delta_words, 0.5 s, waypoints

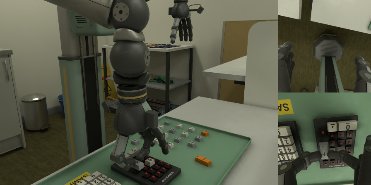R -12 288 451, 3 100 2, 63 -3 77, 10, tips 0 -15 129, 23 89 140, 0 13 130, -23 83 143. L 177 51 1041, 0 100 0, -53 0 -85, 126, tips 0 76 145, 23 -74 147, 0 -74 147, -23 -74 147. Base. Camera 327, 0 27 96, 100 2 0

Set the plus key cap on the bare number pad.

R right 1 down 8 tipaway 0 close 10t500503498i500500500m500495497r500500500 L right 0 tipaway 0 B500500500
